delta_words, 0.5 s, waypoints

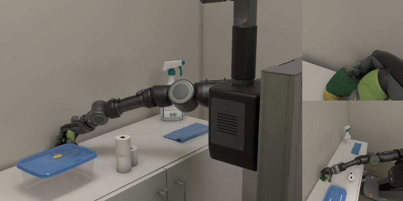R -341 579 1468, -41 90 -17, -61 -13 78, 46, tips 17 17 113, 25 76 114, 7 82 114, -11 77 112, -28 77 98. Camera 607, -1 27 96, 100 3 0

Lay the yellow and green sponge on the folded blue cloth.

R right 20 up 34 away 4 tipaway 0 close 15t499504500i500499500m500499500r500496500l500497501
